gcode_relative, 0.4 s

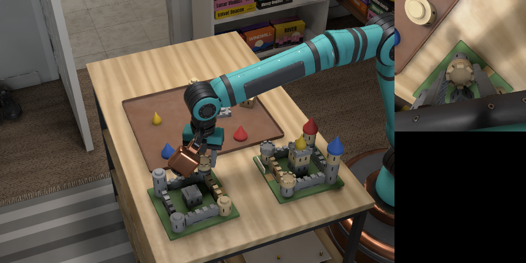R 818 22 81, 0 0 -100, -88 47 0, 44. Camera 1100 1084 1165, -18 -73 -66, -96 27 -4

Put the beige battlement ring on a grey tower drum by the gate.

G91 G1 X0.4 Y-0.7 Z-8.6 A-0.1 B0.1 C0.6 S58.4
